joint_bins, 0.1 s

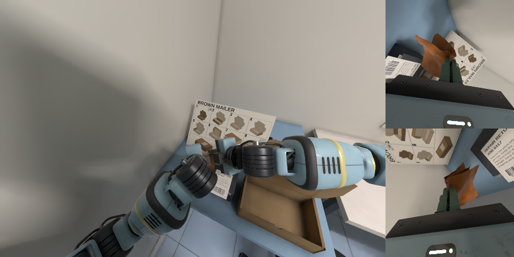R joints 108 43 -99 125 34 -56 -11, 520 -74 964, 65 41 -64, -63 -18 -76, 3. L joints 57 -2 -52 115 -15 -105 -34, 506 -8 965, 78 0 -63, 62 16 77, 3. Torso joints 436. Base. Camera 183 0 1359, 78 0 -63, 0 -100 0

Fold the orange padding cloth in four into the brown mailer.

128 128 128 128 128 128 128 8 128 128 128 128 128 128 128 0 128 128 128 128
